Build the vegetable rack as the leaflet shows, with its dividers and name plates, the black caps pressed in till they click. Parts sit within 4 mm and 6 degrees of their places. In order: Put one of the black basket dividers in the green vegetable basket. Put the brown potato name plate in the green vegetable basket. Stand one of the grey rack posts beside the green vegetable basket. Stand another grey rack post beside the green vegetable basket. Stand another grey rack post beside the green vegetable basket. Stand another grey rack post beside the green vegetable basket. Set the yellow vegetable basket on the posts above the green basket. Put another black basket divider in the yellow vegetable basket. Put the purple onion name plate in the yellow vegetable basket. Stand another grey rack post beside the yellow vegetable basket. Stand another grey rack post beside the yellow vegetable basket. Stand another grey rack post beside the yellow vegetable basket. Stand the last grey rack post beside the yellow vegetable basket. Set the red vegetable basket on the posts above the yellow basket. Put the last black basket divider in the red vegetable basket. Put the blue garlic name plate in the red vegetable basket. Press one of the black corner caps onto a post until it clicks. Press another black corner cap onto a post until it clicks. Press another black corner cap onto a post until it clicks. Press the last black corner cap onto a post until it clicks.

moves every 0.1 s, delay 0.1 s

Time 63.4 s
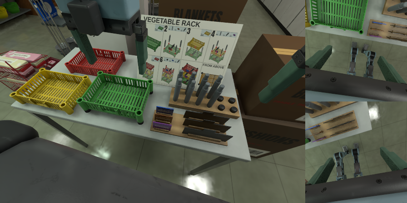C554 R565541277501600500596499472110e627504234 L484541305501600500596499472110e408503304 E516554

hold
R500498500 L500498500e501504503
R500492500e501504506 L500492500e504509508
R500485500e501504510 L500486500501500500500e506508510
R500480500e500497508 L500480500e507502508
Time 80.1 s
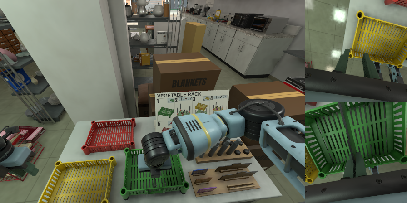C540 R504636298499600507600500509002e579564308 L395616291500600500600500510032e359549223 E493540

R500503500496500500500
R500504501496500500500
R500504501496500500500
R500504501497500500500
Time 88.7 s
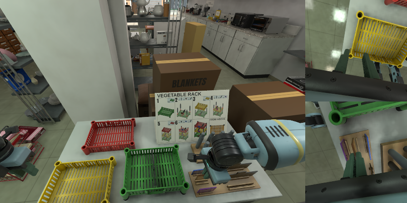C540 R556634294499600500488500599003e626549285 L395615291500600500600500510032e359549223 E493540

R475474494499501502500e486488514
R475483494500500502500e485494514
R467490493500500503500e476498520
R457494491499500504500e466501526
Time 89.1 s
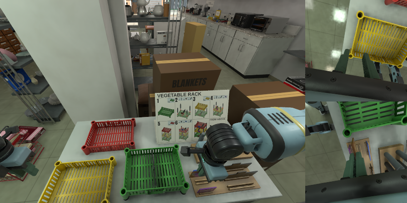C540 R547624292497600500489500599003e622546290 L395616291500600500600500510032e359549223 E493540

R451497490499501504500e459504528
R449498489500501505500e457506526
R453499489500501505500
R458501490500501504500
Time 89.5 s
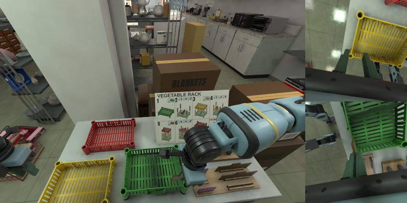C540 R527623288491600499490500599003e605547301 L395616291500600500600500510032e359549223 E493540

R459504492500501504500
R461510492499500504500
R472515494
R486517497
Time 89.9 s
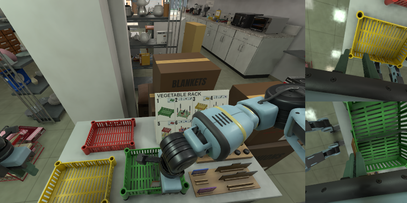C540 R507625283485599498490500600003e586553308 L395615291500600500600500510032e359549223 E493540

R496512499
R499504500501500501500
hold
hold
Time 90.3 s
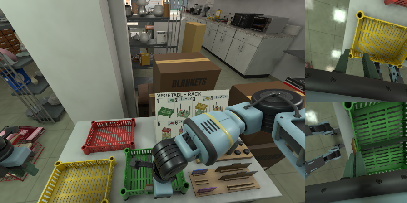C540 R505629283485599499490500600003e584556308 L395615291500600500600500510032e359549223 E493540

hold
R501502500499500500500
R501505500499500499500
R501506500
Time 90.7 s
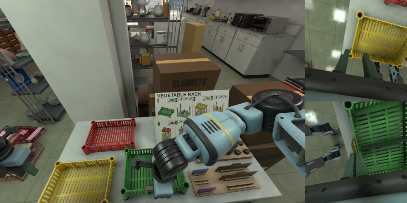C540 R505630283485599498491500600003e585556308 L395615291500600500600500510032e359549223 E493540

R500506500
R500506500e499500500
R500505500
R501503502
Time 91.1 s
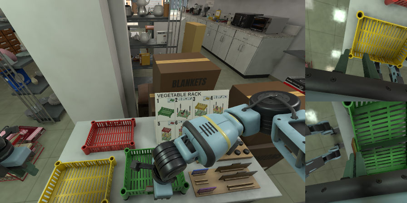C540 R505633283485599498490500600003e584557308 L395616291500600500600500510032e359549223 E493540

R502502502
R503500502
R504500501
R504500501500500499500
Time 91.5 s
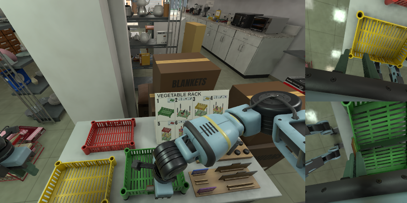C540 R506633284485599498491501600003e585557308 L395616291500600500600500510032e359549223 E493540

R503501501501500497500
R500502501501500495500
R499503500501501493500
R498504500501501493500
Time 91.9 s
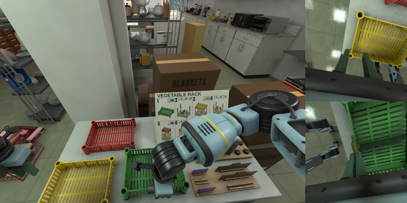C540 R507634284490600498491501600003e584557308 L395616291500600500600500510032e359549223 E493540

R498504500501500494500
R498504499500500495500
R498505499500500496500
R498505499
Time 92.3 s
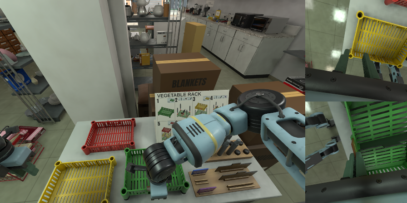C540 R506636284500600500491500600003e575557309 L395616291500600500600500510032e359549223 E493540

R498505499500500499500
R499506499
R499506499
R500506500
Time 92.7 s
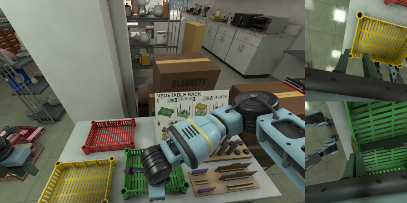C540 R506638283501600500491500600003e574559309 L395616291500600500600500510032e359549223 E493540

R500506500
R500506500
R500505500
R500505500
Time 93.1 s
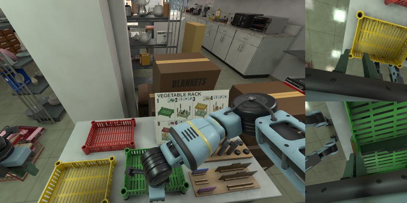C540 R506641283501600500491500600003e574560309 L395616291500600500600500510032e359549223 E493540

hold
hold
R500500500
hold
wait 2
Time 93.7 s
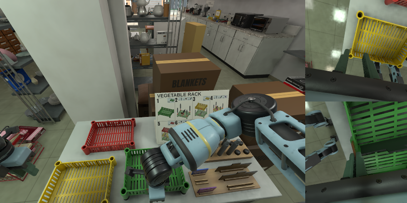C540 R506641283501600500491500600003e574561309 L395616291500600500600500510032e359549223 E493540

hold
hold
R500500500500500500537
hold
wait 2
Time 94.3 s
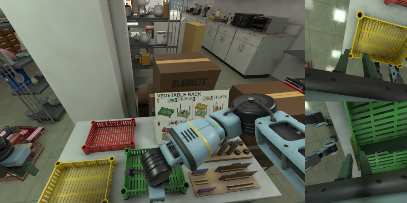C540 R506641283501600500491500600025e574561309 L395616291500600500600500510032e359549223 E493540

hold
hold
R500494500
R501485500
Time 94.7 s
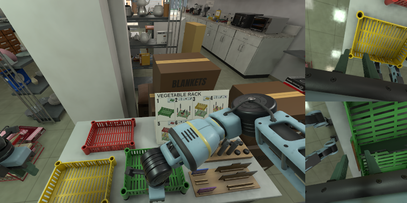C540 R506640283501600500491500600040e574560309 L395616291500600500600500510032e359549223 E493540

R506476504500502500500
R516471511500506500500
R527473519500511500500
R536480525499514500500
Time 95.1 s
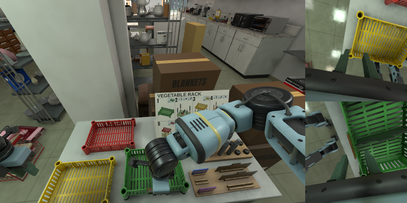C540 R510630287501600500497500600040e579555309 L395616291500600500600500510032e359549223 E493540

R541485528499515500500e549484487
R543488530500515500500e548485483
R543489530500516500500e547488480
R542490529500516500500e542491479
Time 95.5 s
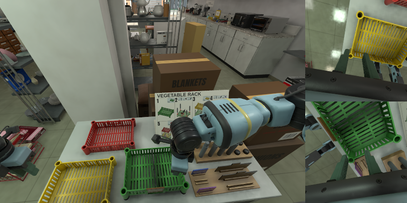C540 R530624301500600499523501597040e604547302 L395616291500600500600500510032e359549223 E493540

R542490529500516500500e538492478
R542489530501516500500
R543490530500516500500
R543490530500516500500
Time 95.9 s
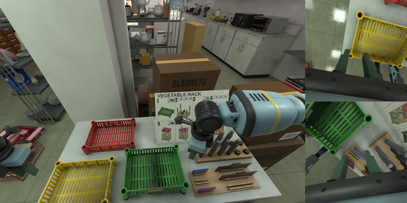C540 R546620312499600500543500590040e616545294 L395616291500600500600500510032e359549223 E493540

R541492529500515500500
R538496527500514499500
R530503521500511499500e510498490
R518510513500507500500
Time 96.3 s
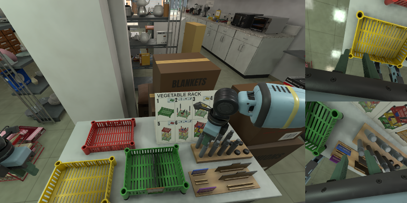C540 R563617324500600499561501579040e626544286 L395616291500600500600500510032e359549223 E493540

R508511506501503500500
R503507502
hold
hold
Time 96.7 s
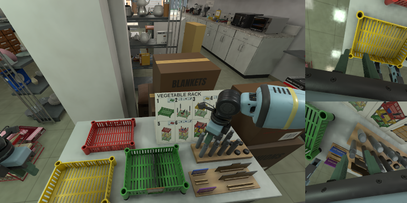C540 R566621327499600500565500576040e628545284 L395616291500600500600500510032e359549223 E493540

hold
R498503495
R496508490500499499500
R497516492
R499524497499499500500
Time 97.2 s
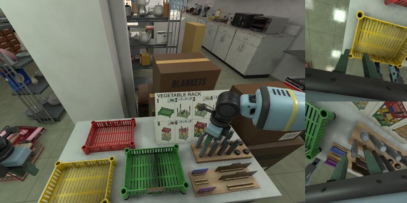C540 R565623324500600500564500577040e627546285 L395616291500600500600500510032e359549223 E493540

R500528500
R500528500
R500523500
R500517500
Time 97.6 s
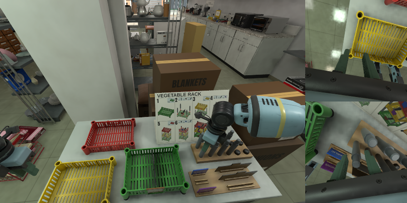C540 R565635324500600499563501577040e625551286 L395616291500600500600500510032e359549223 E493540

R500509501
R500503500
hold
hold
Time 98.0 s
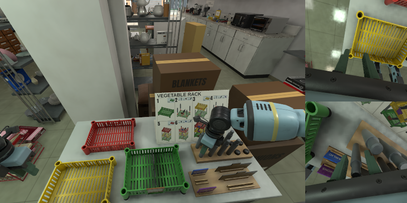C540 R565638324500600499563501577040e625552286 L395616291500600500600500510032e359549223 E493540

R500500500501500500460
hold
hold
hold
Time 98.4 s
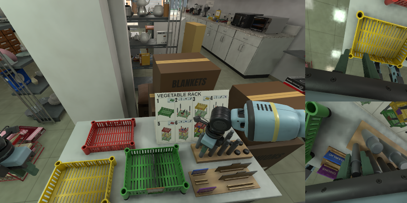C540 R565638324500600500563500577021e625552286 L395616291500600500600500510032e359549223 E493540

hold
hold
R500494500e500494501
R500483500
R495470498
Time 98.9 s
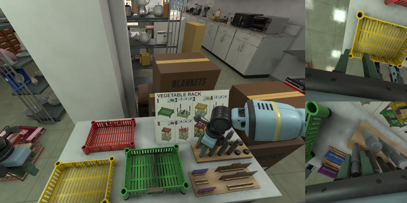C540 R565636323500600500563500577021e625551286 L395616291500600500600500510032e359549223 E493540

R487462494
R475462488
R463467483
R456474480e476487521
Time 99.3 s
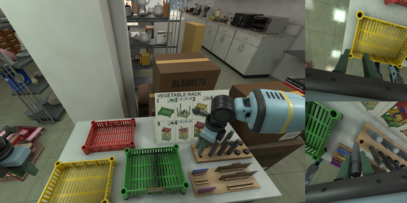C540 R557621320500600500563500577021e625546287 L395615291500600500600500510032e359549223 E493540

R453479479
R452483478
R450487478
R449490478e456494525
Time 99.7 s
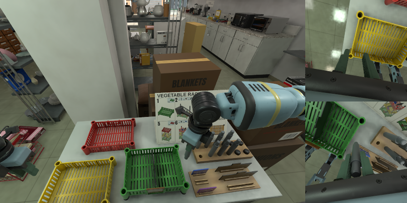C540 R535611310500600500564499577021e609541299 L395615291500600500600500510032e359549223 E493540

R449493477e453494523
R450493477e452496519
R452494478e451498516
R453497478500500500500e450499513
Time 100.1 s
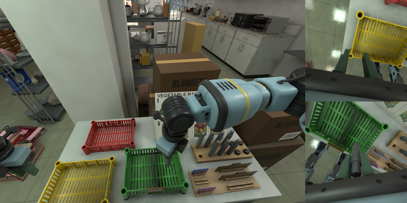C540 R516609301501600500563499577021e594540306 L395616291500600500600500510032e359549223 E493540

R452501478e449502511
R451502478e447503507
R451505477e446506503
R451506478e446506499
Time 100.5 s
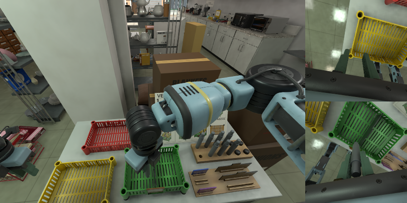C540 R493609290501600500564499577021e565540311 L395616291500600500600500510032e359549223 E493540

R452510478e447508495
R460514482
R473515488
R487513494
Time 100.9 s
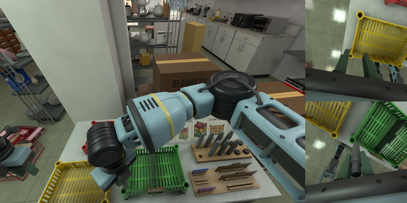C540 R477614283501600500563499577021e549543309 L395616291500600500600500510032e359549223 E493540

R496506498
hold
hold
hold
R500502501
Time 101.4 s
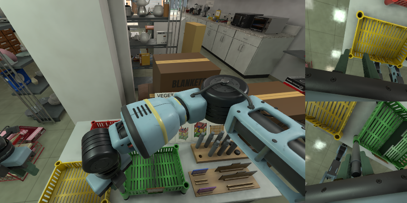C540 R475617282501600500564499577021e545546308 L395616291500600500600500510032e359549223 E493540

R501504502499501500500
R501505502
R501505502
R500505501
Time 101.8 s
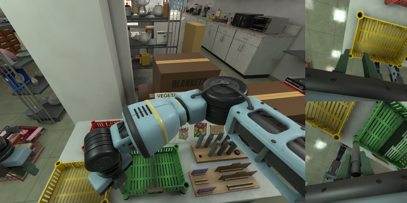C540 R475618283501600499564500577021e546547308 L395616291500600500600500510032e359549223 E493540

R500505500
R500505499
R500505500
R501505500
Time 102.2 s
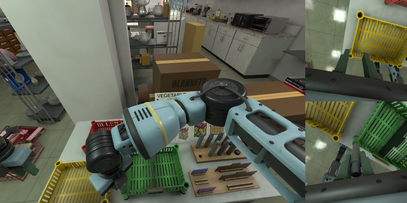C540 R475620283500600499564500577021e546548308 L395616291500600500600500510032e359549223 E493540

R501505500
R501506500
R500506501
R500505501
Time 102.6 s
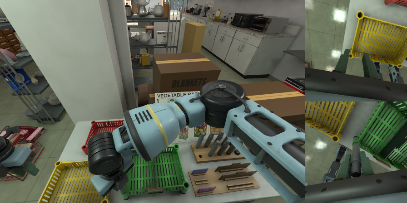C540 R475623283500600499564501577021e546550308 L395616291500600500600500510032e359549223 E493540

R501505500
R501506500
R501506500
R500505501
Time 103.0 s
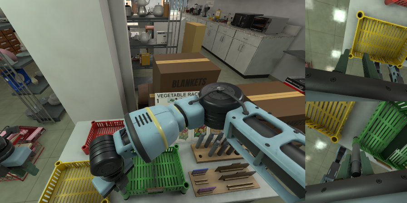C540 R475625283500600499564501577021e546552308 L395616291500600500600500510032e359549223 E493540

R500504501
hold
R500500500500500500500
hold
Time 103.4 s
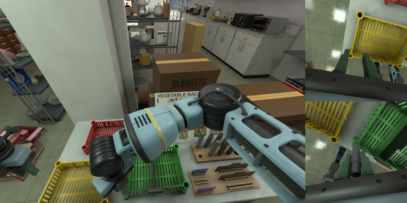C540 R475626283500600499564501577021e545552308 L395616291500600500600500510032e359549223 E493540

hold
hold
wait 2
R500500500500500500519
R501500500
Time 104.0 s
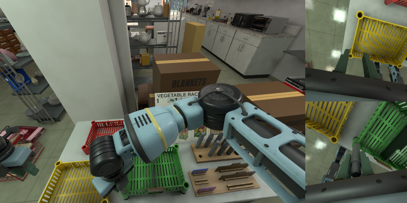C540 R475626283500600499564501577026e546552308 L395616291500600500600500510032e359549223 E493540

hold
hold
hold
R500493500
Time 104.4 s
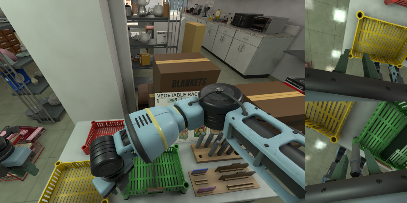C540 R475626283500600499564501577040e546552308 L395616291500600500600500510032e359549223 E493540

R500482500
R500469500
R500459500
R507459504
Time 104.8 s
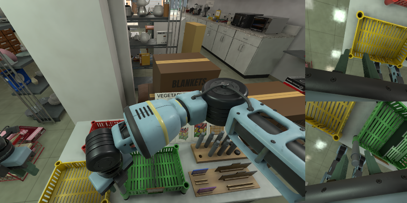C540 R475616283500600499564500577040e547548308 L395616291500600500600500510032e359549223 E493540

R518469510
R530483518e533486505
R540494525
R546502528
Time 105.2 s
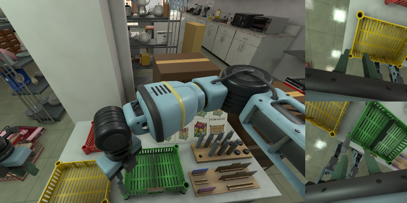C540 R484605289500600499564500577040e555540310 L395616291500600500600500510032e359549223 E493540

R548505528
R548507528500499499500
R547507528e549500493
R547507528e547499490
